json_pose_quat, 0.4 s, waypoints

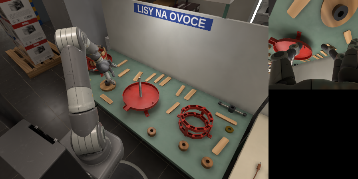R 575 290 159, 22 -30 -93, 81 59 0, 63, tips 0 -49 176, 30 121 160, 0 37 177, -30 121 160. Base. Camera -100 -361 926, 59 41 -70, 51 -86 -7
{"arm": {"position": [0.575, 0.290, 0.159], "rotation": [0.169, 0.443, 0.876, -0.088], "gripper": 0.063, "thumb": [0.000, -0.049, 0.176], "index": [0.030, 0.121, 0.160], "middle": [0.000, 0.037, 0.177], "ring": [-0.030, 0.121, 0.160]}, "base": [0.000, 0.000, 0.000]}

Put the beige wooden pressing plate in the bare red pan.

{"arm": {"position": [0.610, 0.404, 0.087], "rotation": [0.209, 0.571, 0.779, -0.152], "gripper": 0.065, "thumb": [0.000, -0.045, 0.176], "index": [0.030, 0.125, 0.157], "middle": [0.000, 0.043, 0.178], "ring": [-0.030, 0.125, 0.157]}}
